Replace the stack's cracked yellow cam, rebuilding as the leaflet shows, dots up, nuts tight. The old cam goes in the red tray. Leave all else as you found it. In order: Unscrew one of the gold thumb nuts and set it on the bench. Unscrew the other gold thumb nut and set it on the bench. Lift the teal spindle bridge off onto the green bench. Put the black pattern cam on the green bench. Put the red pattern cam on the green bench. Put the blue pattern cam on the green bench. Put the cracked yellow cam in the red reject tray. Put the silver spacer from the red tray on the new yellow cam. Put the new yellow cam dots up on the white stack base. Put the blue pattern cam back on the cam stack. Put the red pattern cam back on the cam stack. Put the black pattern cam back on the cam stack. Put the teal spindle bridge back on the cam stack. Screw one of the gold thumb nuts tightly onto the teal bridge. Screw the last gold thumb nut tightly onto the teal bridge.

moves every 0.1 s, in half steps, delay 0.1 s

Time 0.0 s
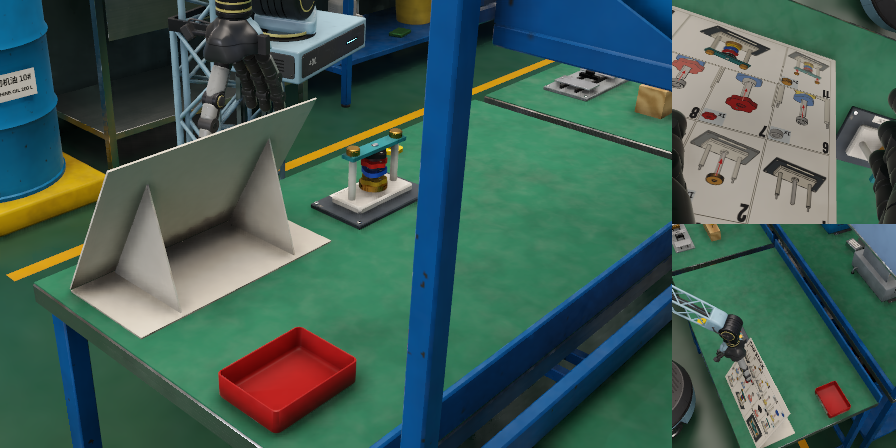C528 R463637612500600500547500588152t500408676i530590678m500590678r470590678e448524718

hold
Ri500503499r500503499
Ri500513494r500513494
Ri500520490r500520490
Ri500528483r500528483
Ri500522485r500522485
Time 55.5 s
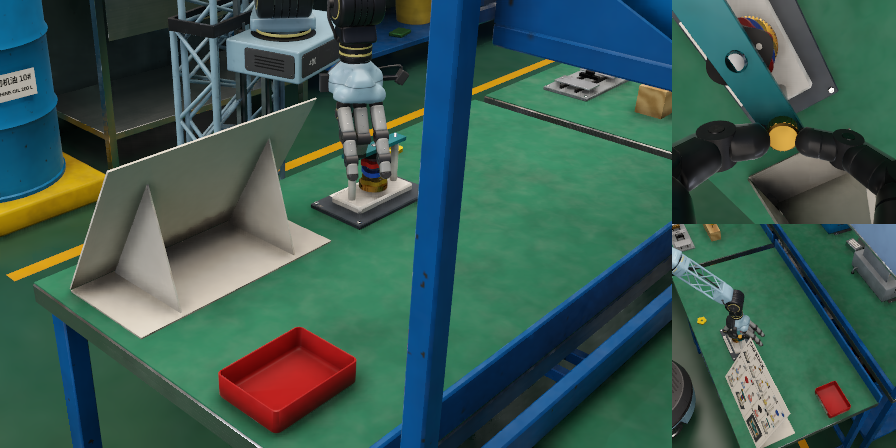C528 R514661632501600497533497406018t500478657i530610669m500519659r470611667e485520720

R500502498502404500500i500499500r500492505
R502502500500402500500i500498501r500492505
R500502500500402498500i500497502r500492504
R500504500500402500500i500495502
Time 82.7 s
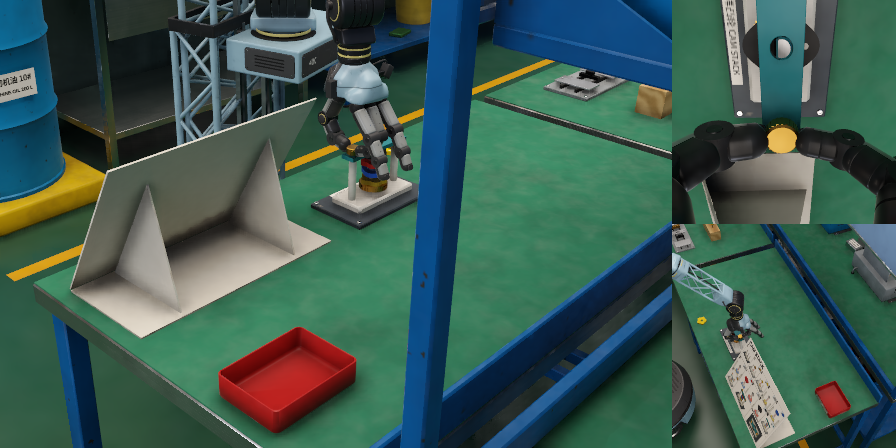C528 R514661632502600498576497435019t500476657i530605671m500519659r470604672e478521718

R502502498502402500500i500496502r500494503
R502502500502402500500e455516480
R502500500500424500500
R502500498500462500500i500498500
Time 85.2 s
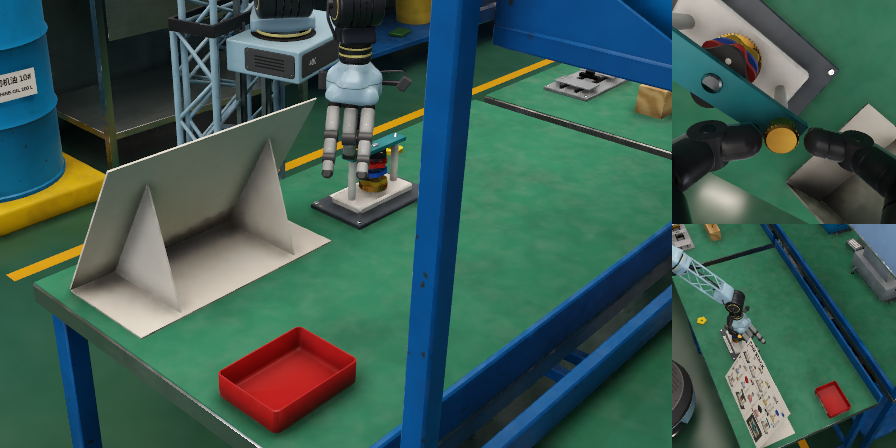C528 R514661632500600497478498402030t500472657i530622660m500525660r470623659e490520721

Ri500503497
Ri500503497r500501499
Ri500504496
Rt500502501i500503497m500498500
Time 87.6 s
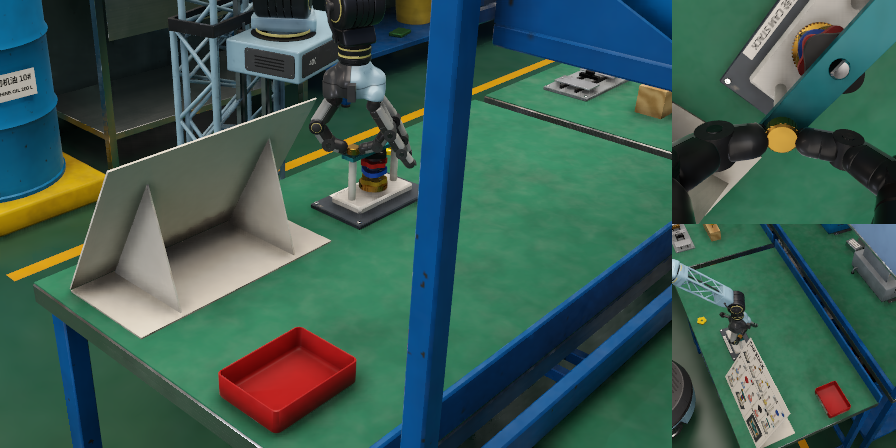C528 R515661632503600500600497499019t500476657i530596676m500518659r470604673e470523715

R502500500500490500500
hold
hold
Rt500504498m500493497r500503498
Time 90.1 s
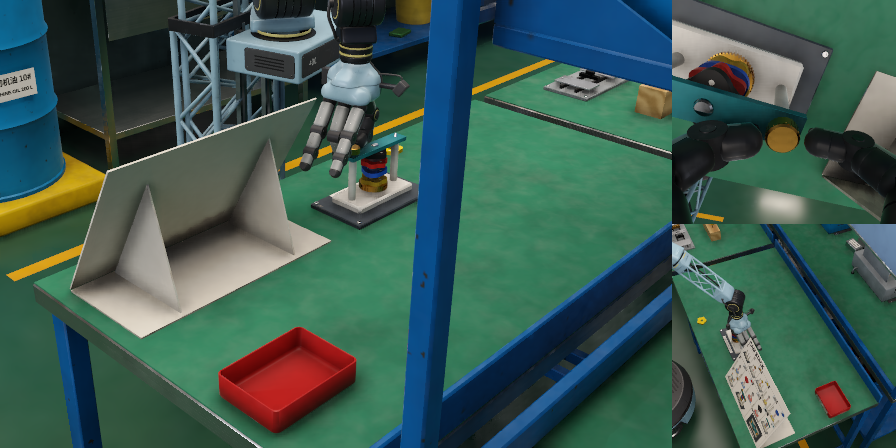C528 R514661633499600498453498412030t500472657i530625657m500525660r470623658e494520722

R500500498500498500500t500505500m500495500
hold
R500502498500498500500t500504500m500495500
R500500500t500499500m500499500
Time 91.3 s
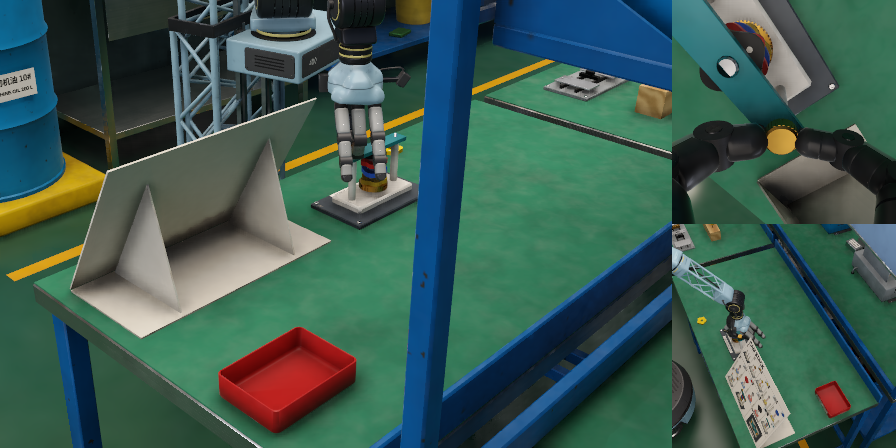C528 R514661632501600498524497403019t500476657i530612667m500518659r470612667e485520720

R502500496500402500500i500493504r500493504e455508486
R502500498500402500500i500493504r500493504
R502502498500402500500
R502502498500402500500i500495502r500495502
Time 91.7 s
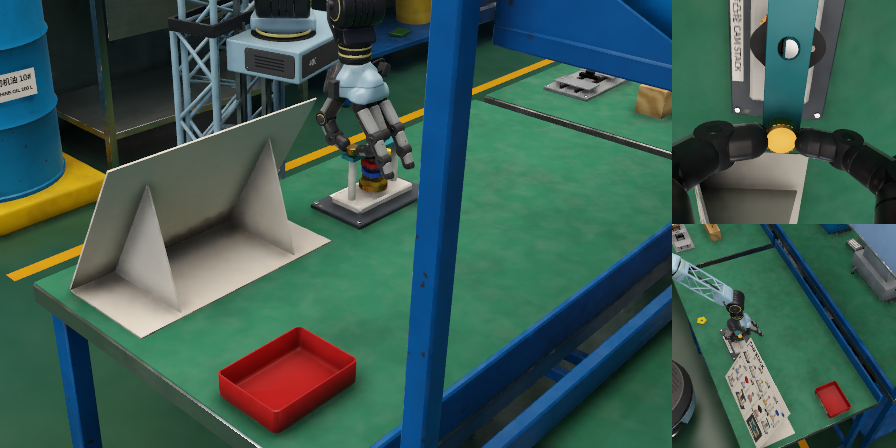C528 R515661632502600498581497441019t500476657i530603673m500518659r470603672e477521717

R502500498500402500500
R502500498500410500500i500496501r500496502
R502502496502442500500i500496502r500496502
R502502496502476498500
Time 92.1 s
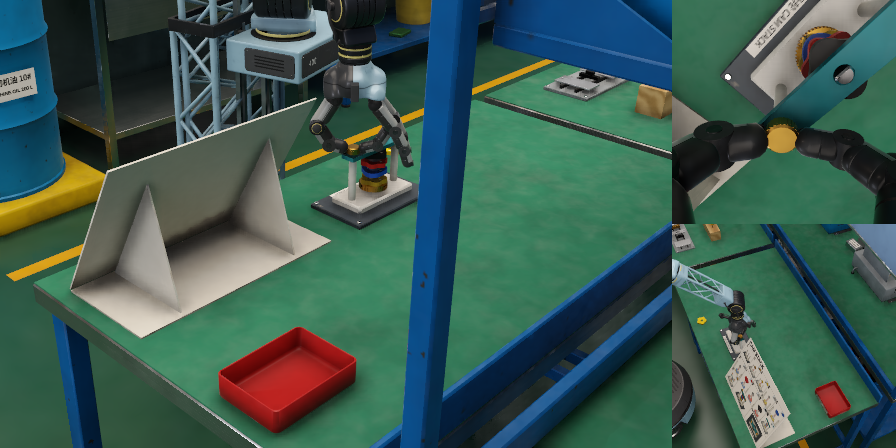C528 R515661632502600499600498506019t500476657i530598675m500518659r470598675e470523715

hold
hold
R502500496t500506498m500491496
R502500496500504500500t500502499m500497499
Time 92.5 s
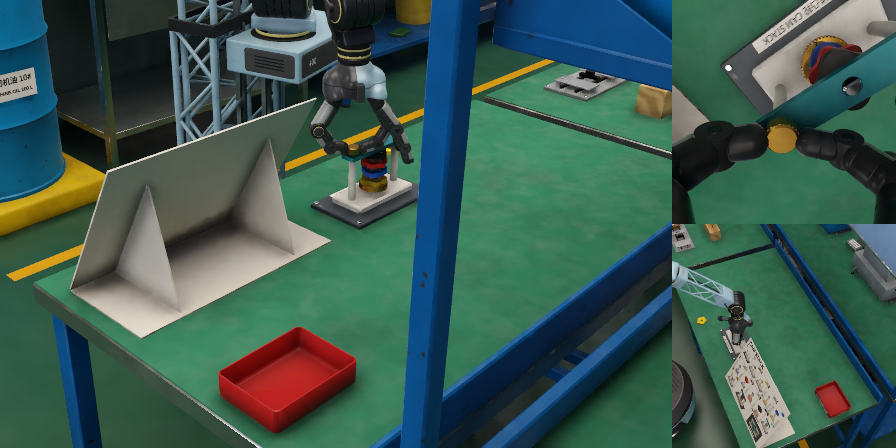C528 R515661632503600500599497517019t500476657i530595676m500518659r470595676e468524714

Rt500499500m500500501
R502500496500510500500m500501500
R500498496500542500500t500499500e512496503
R498498498500576500500m500501499
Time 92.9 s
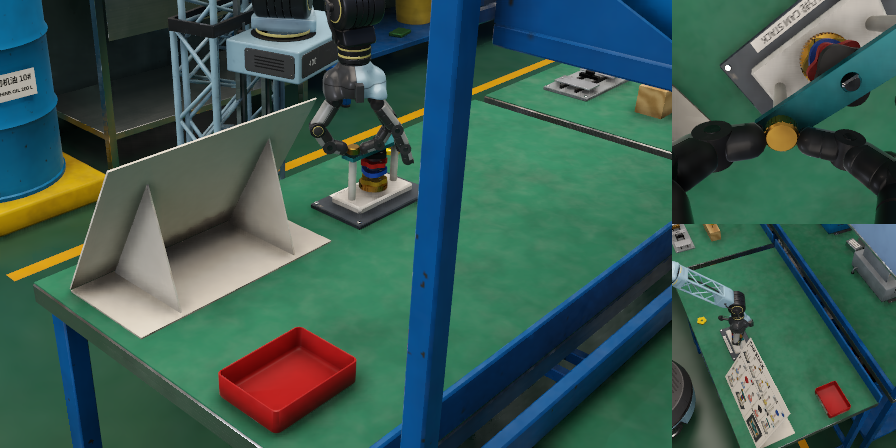C528 R515661632503600500599497511022t500475657i530595677m500520660r470595676e469524714

R500498500500596500500t500497499m500503499
R500500502500598500500t500496500
R498500502500598500500t500496500
R498500502500598500500t500497500
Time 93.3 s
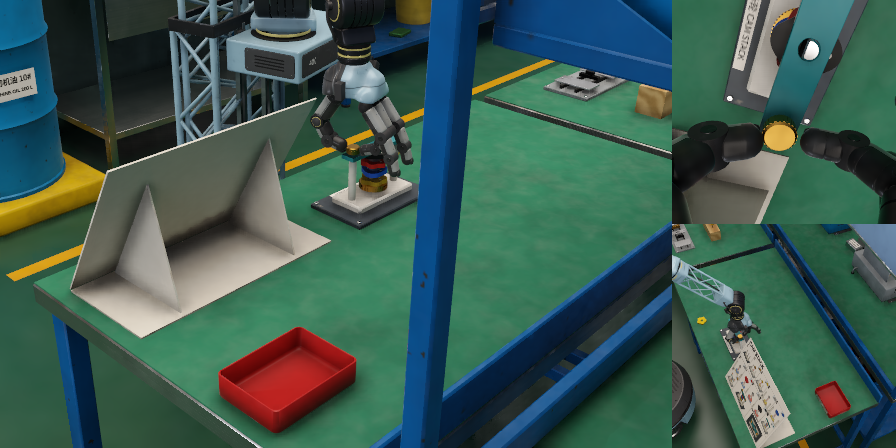C528 R515661632503600498585497447027t500472657i530595677m500523659r470595676e475522717

R498500502500598500500t500499500i500509495m500502500r500509496
R498502502502598500500t500501501i500517491m500502501r500517491e532496509
R498500502500598500500t500502501i500517490r500521487
R498500502500598500500i500516489r500518487
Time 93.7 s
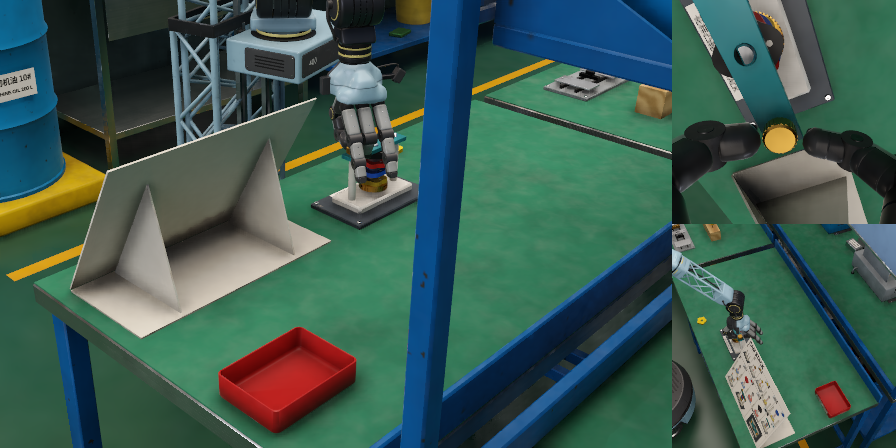C528 R514661632501600498530497405030t500471657i530606671m500524659r470607671e483520719

R500500504500596500500i500514489
R500500502500596500500i500511491m500501500r500508493
R500500500500576500500i500507494r500505496
R500498500500540500500i500504497r500504497
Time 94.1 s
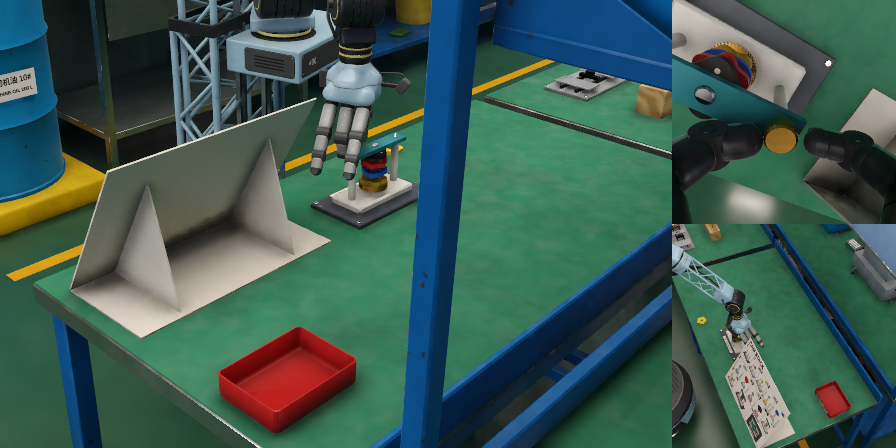C528 R514661632500600497463497407030t500472658i530622659m500525660r470622659e491520722

hold
hold
hold
R502502502t500504500m500497500
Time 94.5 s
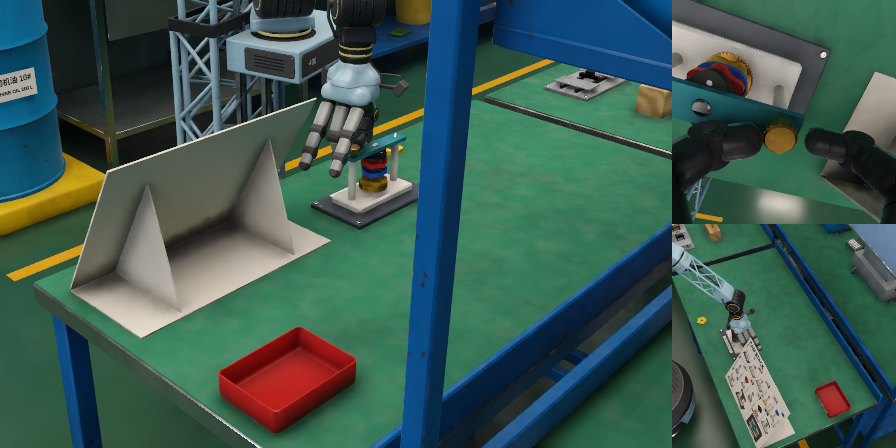C528 R514661632499600497454498411030t500472658i530625657m500526660r470625657e493520722

R502502504500498500500t500505500m500495500
hold
R500500500500498500500t500499500m500495500
R498500498500498500500t500500499m500498499
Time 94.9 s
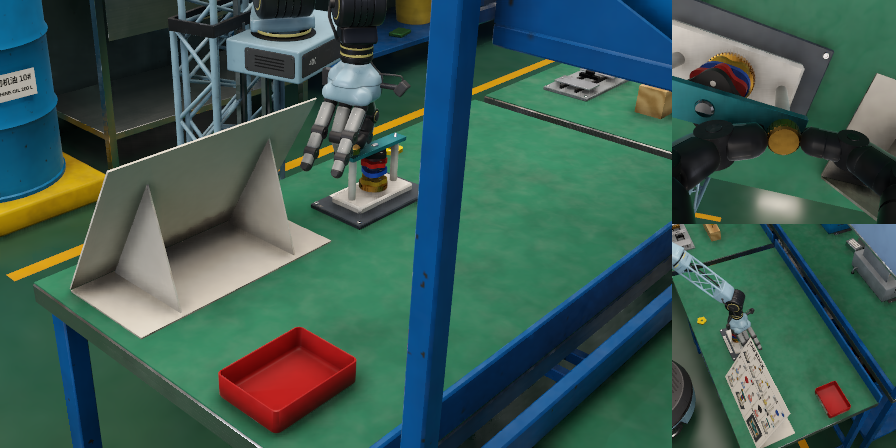C528 R514661633499600497454497411023t500476658i530625657m500522660r470625657e493520722

R500500500500490500500t500503498i500494505m500493497r500497503
R500500500500460500500t500508496i500493506m500489494r500493506
R500500498500424500500t500508496i500493506m500488494r500491508
R500500498500406500500t500509497i500492506m500487494r500492506e458502490
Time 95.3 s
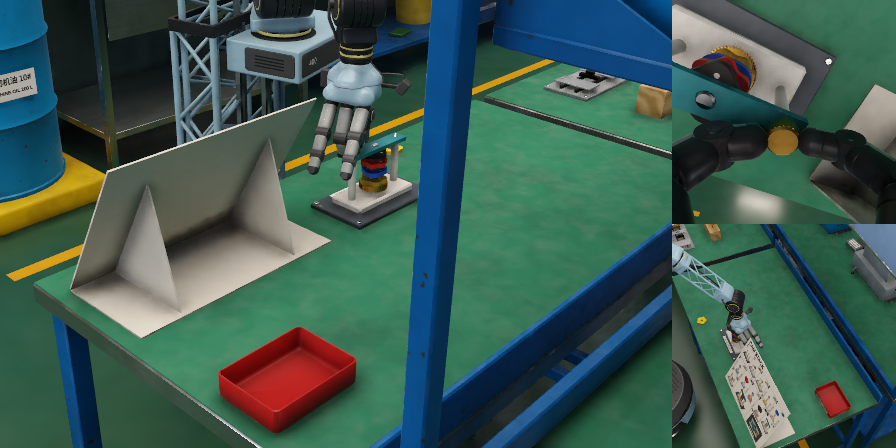C528 R514662633500600497472497404020t500476657i530620661m500519659r470621661e492520722

R500498498500402500500i500492506r500492506
R500498498500402500500i500492506r500493505
R502500498500402500500i500492505r500497502
R502500498500404500500i500492505
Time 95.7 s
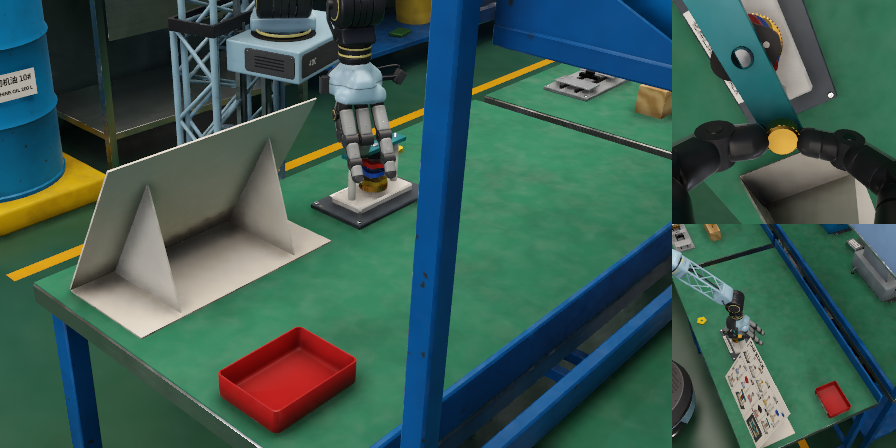C528 R514661632501600498541497409019t500477657i530611668m500519659r470608671e484520720

R502500498500404500500i500493504
R504500498500402500500i500492504e455508482
R504500498500402500500
R502500498500402500500i500494503
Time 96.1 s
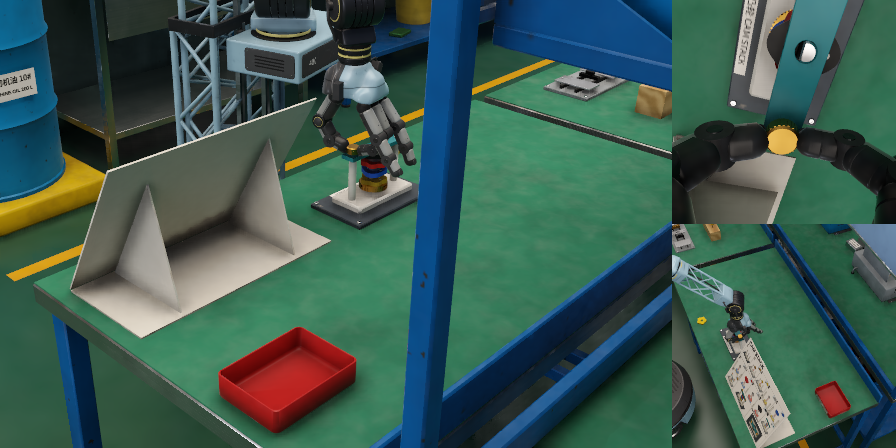C528 R515661632502600499590497456019t500477657i530601673m500519659r470605672e476521717

R504500500500402500500i500495502
R504500500500424500500
R502500498500462500500
R502500498500490500500
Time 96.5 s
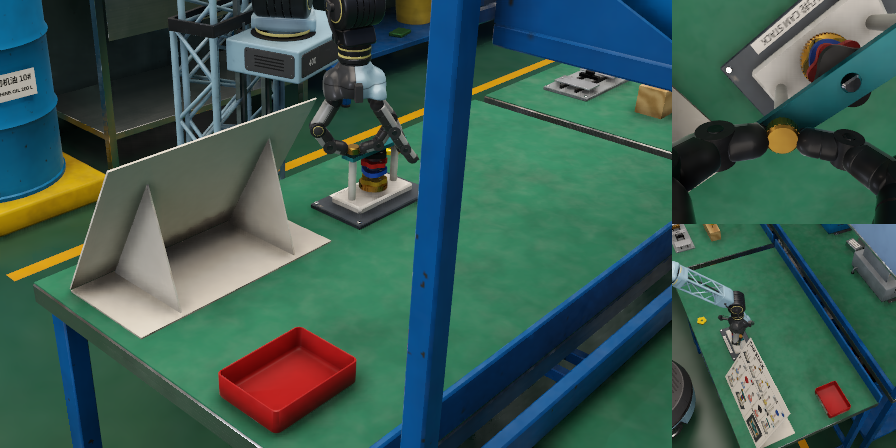C528 R515661632503600500599497515019t500477657i530595676m500519659r470605672e469523714

hold
hold
Rt500504498m500493497r500501499
Rt500499500m500499500r500501500
R502498500500504500500m500501500
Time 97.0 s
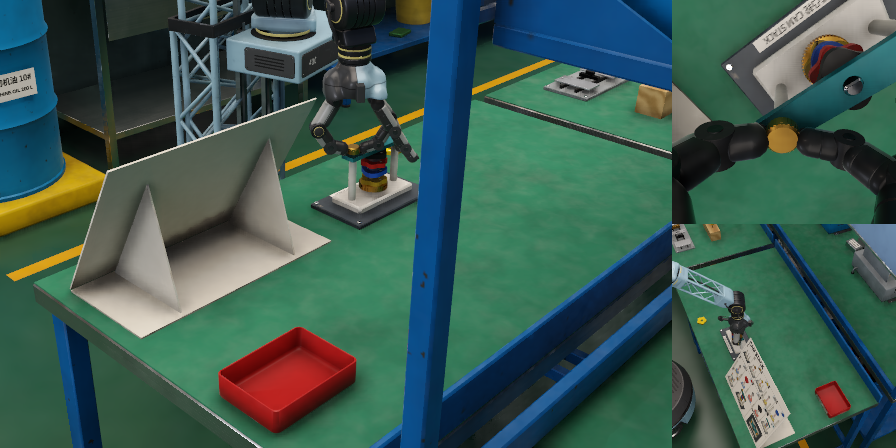C528 R515661632503600500599497516020t500476658i530595676m500519659r470604673e468524714

R502498500500512500500r500502499
R500500500500542500500t500499500m500501500
R500500498502576500500i500502499m500502500r500501500
R500500500500594500500t500496500m500504500r500501499
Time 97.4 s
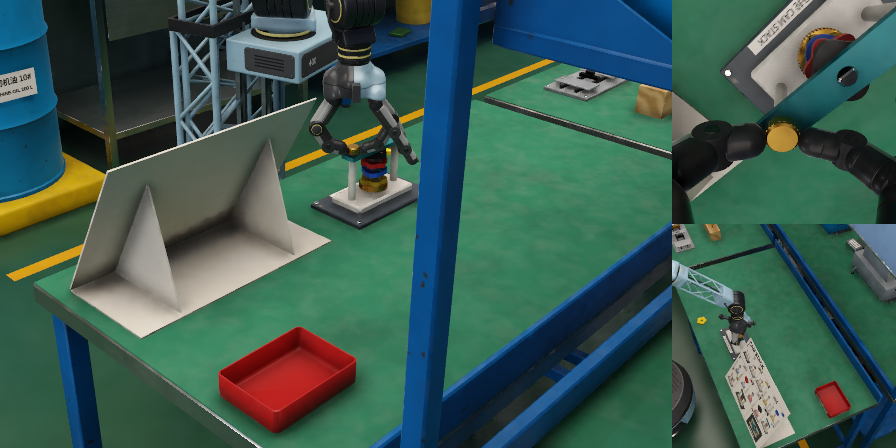C528 R515661632503600499600497497023t500474658i530595676m500521660r470606672e470523715

R498500500500598500500
R498500502500598500500t500497500e533492515
R498498502500598500500i500506497r500507496
R498500502500598500500t500501500i500516491m500501500r500515490
